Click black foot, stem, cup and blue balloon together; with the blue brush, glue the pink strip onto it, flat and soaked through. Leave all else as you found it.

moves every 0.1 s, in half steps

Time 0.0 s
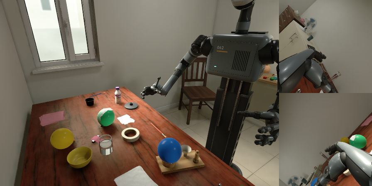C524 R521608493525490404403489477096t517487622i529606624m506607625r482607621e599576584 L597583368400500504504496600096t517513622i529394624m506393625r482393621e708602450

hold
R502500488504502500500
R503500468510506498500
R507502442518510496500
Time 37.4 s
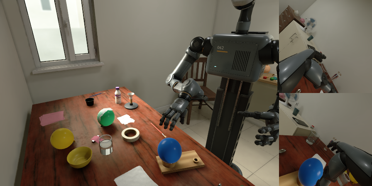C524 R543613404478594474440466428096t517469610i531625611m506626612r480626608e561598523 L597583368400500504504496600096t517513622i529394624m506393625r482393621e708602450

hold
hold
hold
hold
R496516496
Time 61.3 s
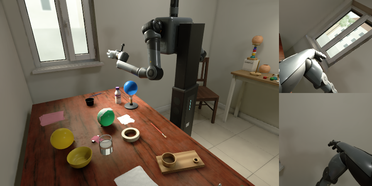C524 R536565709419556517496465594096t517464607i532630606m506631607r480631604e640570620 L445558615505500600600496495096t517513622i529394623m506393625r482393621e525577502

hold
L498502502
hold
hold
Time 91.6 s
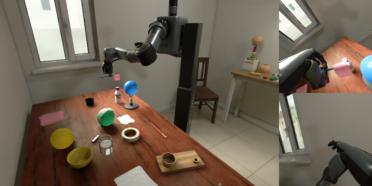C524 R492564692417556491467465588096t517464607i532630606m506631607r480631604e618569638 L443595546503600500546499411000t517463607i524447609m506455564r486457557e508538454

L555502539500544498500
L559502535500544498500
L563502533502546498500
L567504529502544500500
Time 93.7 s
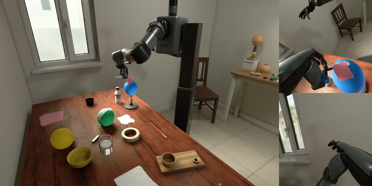C524 R492564692417556491467465588096t517464607i532630606m506631607r480631604e618569638 L470604557504600498486499401000t517463607i524447609m506455564r486457557e501537456

L500514500
L500514500
L500514500
L500514500
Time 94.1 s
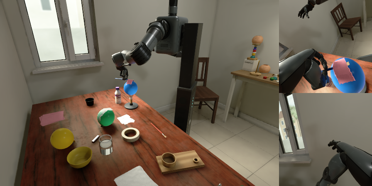C524 R492564692417556491467465588096t517464607i532630606m506631607r480631604e618569638 L470607557504600498486499401000t517463607i524447609m506455564r486457557e501539457

hold
L498502500
L490500504
L482500508
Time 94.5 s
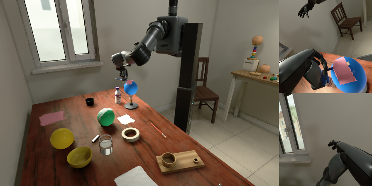C524 R492564692417556491467465588096t517464607i532630606m506631607r480631604e618569638 L469608558504600498486499401000t517463607i524447609m506455564r486457557e500540458

L478500510
L476500513
L478502510
L478500510
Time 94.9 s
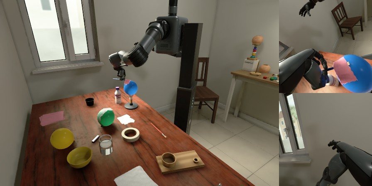C524 R492564692417556491467465588096t517464607i532630606m506631607r480631604e618569638 L464608560504600498486499401000t517463607i524447609m506455564r486457557e497542460

L478500510
L478500510
L478500510
L476494513
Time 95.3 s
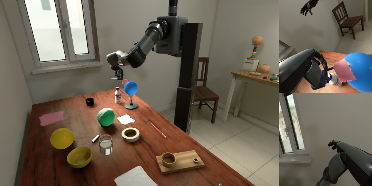C524 R492564692417556491467465588096t517464607i532630606m506631607r480631604e618569638 L459608563504600498486499401000t517463607i524447609m506455564r486457557e494544463

L478476510
L480460510
L484460508
L488468504
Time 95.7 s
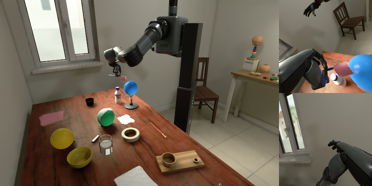C524 R492564692417556491467465588096t517464607i532630606m506631607r480631604e618569638 L455601565504600498486499401000t517463607i524447609m506455564r486457557e490543465

L496482502
hold
L500500500
hold
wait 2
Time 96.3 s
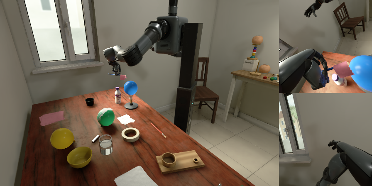C524 R492564692417556491467465588096t517464607i532630606m506631607r480631604e618569638 L455599565504600498486499401000t517463607i524447609m506455564r486457557e490542465

L512500494
L524500487
L538498481
L550498477
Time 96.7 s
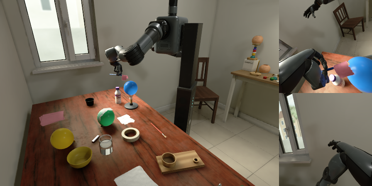C524 R492564692417556491467465588096t517464607i532630606m506631607r480631604e618569638 L460599563504600498486499401000t517463607i524447609m506455564r486457557e493540462

L553500475
L550502477
L532514483500500502500
L516526492
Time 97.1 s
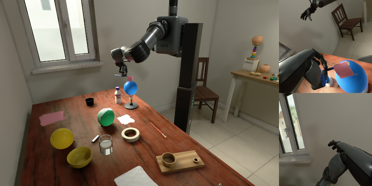C524 R492564692417556491467465588096t517464607i532630606m506631607r480631604e618569638 L469600558503600498486499401000t517463607i524447609m506455564r486457557e500536456

L506526498502500502500
L502524500
L500522500500500502500
L500518500
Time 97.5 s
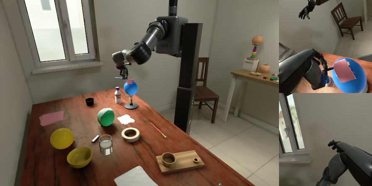C524 R492564692417556491467465588096t517464607i532630606m506631607r480631604e618569638 L470606558501600499486499401000t517463607i524447609m506455564r486457557e501538456

L500516500500500502500
L500516500
L500510500
L500502500502500500500
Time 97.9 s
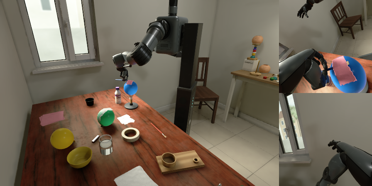C524 R492564692417556491467465588096t517464607i532630606m506631607r480631604e618569638 L470609558501600499486499401000t517463607i524447609m506455564r486457557e502539457

hold
hold
L500500500
hold
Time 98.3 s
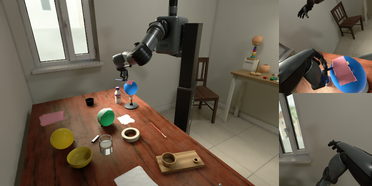C524 R492564692417556491467465588096t517464607i532630606m506631607r480631604e618569638 L470609558501600500486500401000t517463607i524447609m506455564r486457557e502539457

hold
L490500504
L480500510
L476500513
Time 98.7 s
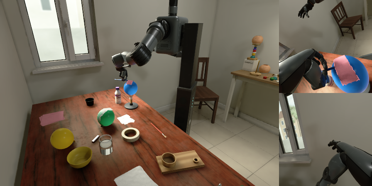C524 R492564692417556491467465588096t517464607i532630606m506631607r480631604e618569638 L468609559501600500486500401000t517463607i524447609m506455564r486457557e501540458

L478498510
hold
L496500502
L500500500
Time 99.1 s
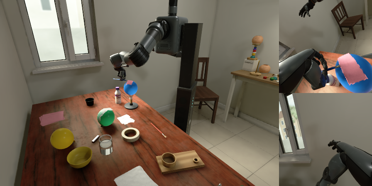C524 R492564692417556491467465588096t517464607i532630606m506631607r480631604e618569638 L465609560501600500486500401000t517463607i524447609m506455564r486457557e499542459

hold
hold
hold
L490500504
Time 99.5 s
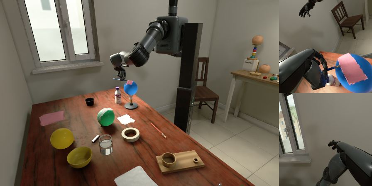C524 R492564692417556491467465588096t517464607i532630606m506631607r480631604e618569638 L465609560501600500486500401000t517463607i524447609m506455564r486457557e499541459

L482500510
L478500512
L476500511
L476498511
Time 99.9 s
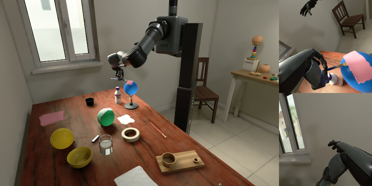C524 R492564692417556491467465588096t517464607i532630606m506631607r480631604e618569638 L460609563501600500486500401000t517463607i524447609m506455564r486457557e496543462

L476494511
L478476510498500498500
L480458510498500496500
L484458508
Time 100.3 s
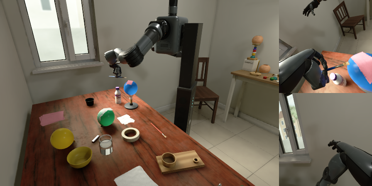C524 R492564692417556491467465588096t517464607i532630606m506631607r480631604e618569638 L455603565502600499486499401000t517463607i524447609m506455564r486457557e491543465

L490470506498500498500
L494484502
L498494500500500498500
hold
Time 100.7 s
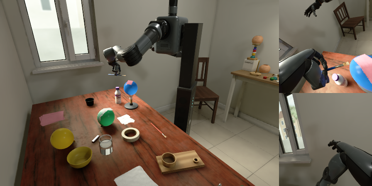C524 R492564692417556491467465588096t517464607i532630606m506631607r480631604e618569638 L454600565504600498486499401000t517463607i524447609m506455564r486457557e489542465

hold
hold
L488506498496490504500
L472512495492478508500
L456518491488468512500
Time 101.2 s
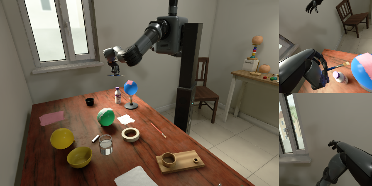C524 R492564692417556491467465588096t517464607i532630606m506631607r480631604e618569638 L451601565501600495494496400000t517463607i524447609m506455564r486457557e490543465

L444524489484460514500e506526514
L440526489484456518500
L438526489484456522500
L436526487485458524500
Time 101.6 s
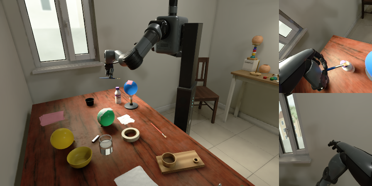C524 R492564692417556491467465588096t517464607i532630606m506631607r480631604e618569638 L438606562492598483526485405000t517463607i524447609m506455564r486457557e491549469

L436524485487458526500
L434524485489460528500
L434526485489462532500
L432526485489464536500
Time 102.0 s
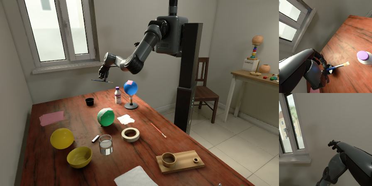C524 R492564692417556491467465588096t517464607i532630606m506631607r480631604e618569638 L423612558480593470556486419000t517463607i524447609m506455564r486457557e492557476

L430524487491466538500
L430526489493472542500
L428526492493480546500
L428528494493488550500
